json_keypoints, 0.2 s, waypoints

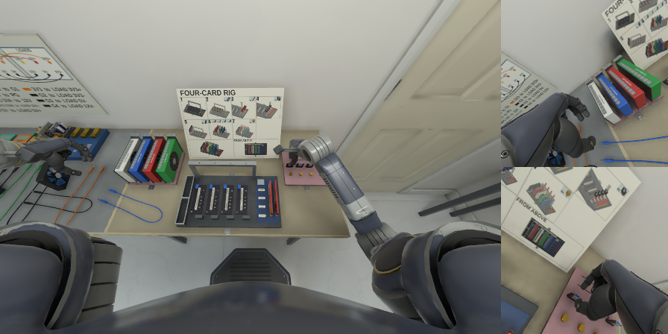R 506 -171 74, -1 0 -100, 100 -1 -1, 10, tips 15 29 125, 16 64 125, 6 43 74, -10 40 67, -21 39 60. L 391 531 208, 0 0 -100, -100 0 0, 37, tips 15 -21 124, 24 -73 125, 7 -73 125, -10 -40 66, -22 -39 60. Base. Head 0 57. Camera 103 1 647, 54 0 -84, 0 -100 0
{"right": {"points": [507.8, -171.4, 194.0, 491.3, -171.3, 74.2, 521.3, -171.5, 73.8], "thumb": [15.1, 28.8, 124.6], "index": [15.5, 64.3, 125.4], "middle": [6.1, 43.4, 74.3], "ring": [-10.1, 40.3, 66.6], "little": [-20.9, 38.6, 59.6]}, "left": {"points": [391.3, 531.0, 327.6, 362.6, 531.3, 207.7, 419.2, 531.4, 207.5], "thumb": [14.7, -21.2, 124.4], "index": [23.9, -72.8, 125.3], "middle": [6.6, -73.0, 125.2], "ring": [-9.9, -39.8, 65.8], "little": [-21.6, -38.8, 59.8]}, "base": [0.0, 0.0, 0.000], "head": [-0.001, 0.999]}

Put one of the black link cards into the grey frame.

{"right": {"points": [507.4, -172.0, 186.7, 493.9, -171.8, 66.7, 519.5, -172.1, 66.6], "thumb": [15.6, 33.4, 123.5], "index": [16.0, 58.7, 124.4], "middle": [6.0, 43.5, 74.3], "ring": [-9.5, 40.4, 66.3], "little": [-21.2, 38.9, 60.2]}, "left": {"points": [391.0, 531.1, 327.6, 362.3, 531.4, 207.7, 419.1, 531.5, 207.5], "thumb": [14.9, -21.1, 124.4], "index": [23.9, -72.9, 125.3], "middle": [6.5, -73.1, 125.2], "ring": [-9.9, -39.8, 65.7], "little": [-21.3, -38.7, 59.8]}, "base": [0.0, 0.1, 0.000], "head": [-0.003, 0.998]}
